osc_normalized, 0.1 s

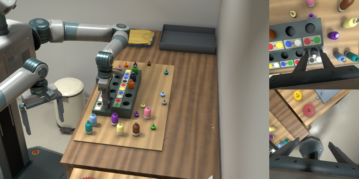R 440 -266 248, 0 0 -100, -54 -84 0, 128. L 484 171 67, 0 0 -100, 25 -97 0, 48. Base. Camera 1209 -1159 1211, -32 75 -57, 92 40 0

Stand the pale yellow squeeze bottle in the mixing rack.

[0.000, 0.000, 0.000, 0.000, 0.000, 0.000, -1.00, 0.021, -0.019, 0.082, 0.000, 0.000, 0.000, 0.25, 0.000, 0.000, 0.000]
